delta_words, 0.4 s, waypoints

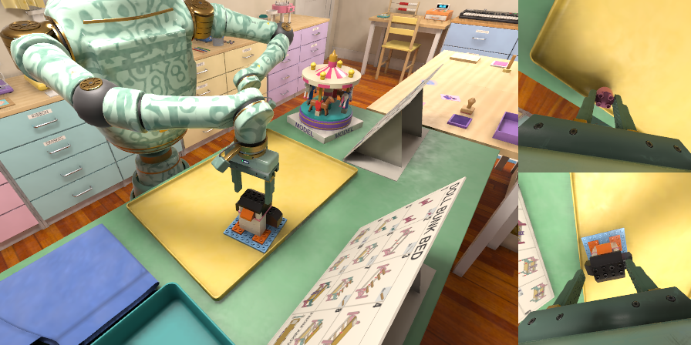R -21 449 493, 0 100 1, -86 0 50, 74. L -47 547 908, -1 100 0, -29 0 -96, 30. Base. Camera 598, -1 62 78, 100 1 0

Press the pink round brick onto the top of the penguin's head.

R right 1 down 1 near 1 tipaway 0 L right 1 down 1 near 1 tipaway 0 close 30 B533499499
